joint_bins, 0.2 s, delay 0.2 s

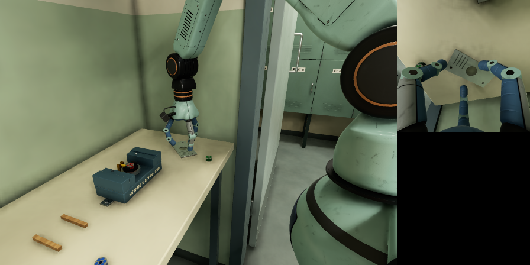R joints 8 35 106 2 31 17, 462 -73 38, 0 0 -100, 89 -45 0, 66, tips 0 -44 146, 34 20 146, -34 20 146. Torso joints 271. Base. Camera -12 431 356, 59 -72 -38, -78 -63 -1

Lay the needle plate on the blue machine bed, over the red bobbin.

128 128 128 128 128 128 132 128 128 128 128 128 128 128 128 128 128 128 128 128
